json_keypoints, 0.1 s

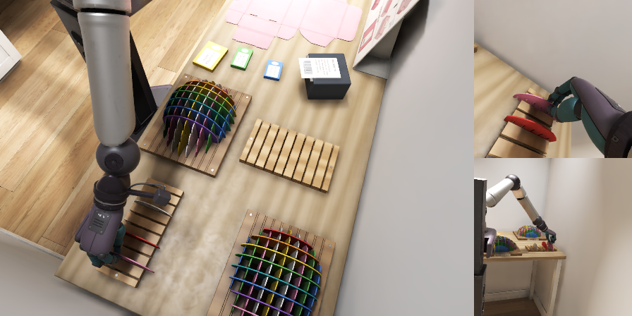R 515 -508 64, 4 -17 -98, 22 -96 18, 0, tips 15 42 124, 23 54 125, 6 54 125, -10 40 62, -21 40 55. Base. Camera 778 -460 754, -23 38 -90, 82 57 3
{"arm": {"points": [509.8, -487.8, 182.6, 512.3, -498.8, 62.7, 516.7, -518.0, 66.2], "thumb": [14.9, 41.8, 124.0], "index": [23.2, 53.9, 125.3], "middle": [5.8, 54.2, 124.9], "ring": [-10.0, 40.0, 61.7], "little": [-20.9, 40.0, 55.5]}, "base": [0.0, 0.0, 0.000]}

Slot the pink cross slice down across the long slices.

{"arm": {"points": [510.7, -487.5, 192.5, 513.2, -498.6, 72.7, 517.6, -517.8, 76.2], "thumb": [16.9, 56.3, 118.6], "index": [21.7, 46.4, 122.5], "middle": [5.3, 47.7, 121.4], "ring": [-10.0, 40.0, 58.7], "little": [-20.9, 39.9, 53.5]}, "base": [-0.1, -0.1, 0.000]}
